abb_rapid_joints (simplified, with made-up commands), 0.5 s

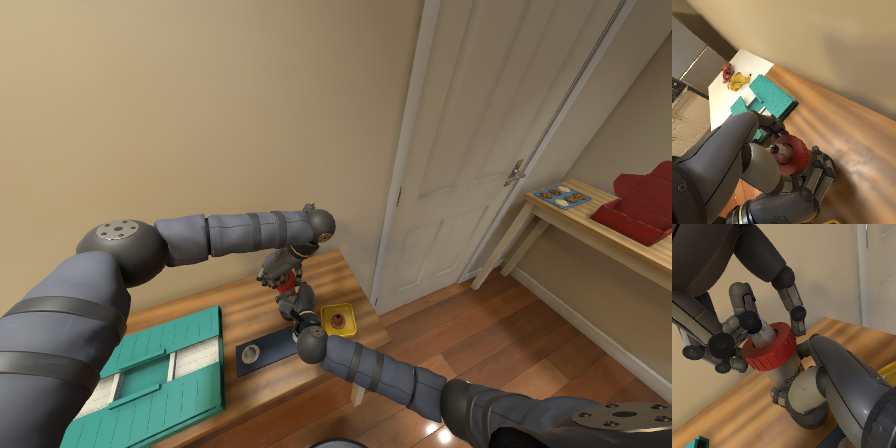R joints 16 11 -58 98 -39 -56 135, 533 55 971, 57 66 -49, 77 -64 3, 25, tips 15 26 124, 23 63 124, 7 68 125, -10 44 56, -22 41 51. L joints 88 3 -106 77 80 -109 160, 522 43 1048, 0 0 -100, -8 -100 0, 59, tips 15 -9 124, 24 -83 125, 7 -83 126, -10 -40 66, -21 -39 59. Torso joints 843. Base. Camera 133 -19 1563, 74 -16 -65, -21 -98 0
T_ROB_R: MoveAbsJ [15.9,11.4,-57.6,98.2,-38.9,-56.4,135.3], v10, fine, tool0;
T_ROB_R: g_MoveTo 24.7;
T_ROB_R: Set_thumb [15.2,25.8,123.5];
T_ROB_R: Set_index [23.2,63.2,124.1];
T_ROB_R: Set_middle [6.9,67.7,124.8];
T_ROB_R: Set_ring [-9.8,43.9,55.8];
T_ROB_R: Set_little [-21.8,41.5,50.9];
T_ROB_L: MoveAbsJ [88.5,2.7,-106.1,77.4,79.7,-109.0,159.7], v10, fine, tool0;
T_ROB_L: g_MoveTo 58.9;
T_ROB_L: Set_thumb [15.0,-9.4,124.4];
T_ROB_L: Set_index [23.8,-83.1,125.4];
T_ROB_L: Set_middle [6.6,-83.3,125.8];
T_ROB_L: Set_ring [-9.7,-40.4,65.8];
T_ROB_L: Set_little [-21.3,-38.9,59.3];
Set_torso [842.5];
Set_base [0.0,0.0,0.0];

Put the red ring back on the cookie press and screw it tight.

T_ROB_R: MoveAbsJ [15.9,11.5,-57.6,98.5,-38.6,-56.7,135.0], v10, fine, tool0;
T_ROB_R: g_MoveTo 9.3;
T_ROB_R: Set_thumb [13.5,51.8,115.2];
T_ROB_R: Set_index [22.1,56.1,122.3];
T_ROB_R: Set_middle [5.9,54.0,119.2];
T_ROB_R: Set_ring [-9.9,43.1,54.9];
T_ROB_R: Set_little [-21.4,41.5,50.9];
T_ROB_L: MoveAbsJ [89.8,0.8,-108.1,72.8,86.1,-108.8,165.6], v40, fine, tool0;
T_ROB_L: g_MoveTo 38.6;
T_ROB_L: Set_thumb [16.8,-35.4,119.9];
T_ROB_L: Set_index [22.5,-70.7,124.0];
T_ROB_L: Set_middle [5.7,-70.1,123.0];
T_ROB_L: Set_ring [-9.7,-40.4,63.8];
T_ROB_L: Set_little [-21.3,-38.8,57.3];
Set_torso [841.3];
Set_base [-0.2,0.0,0.0];
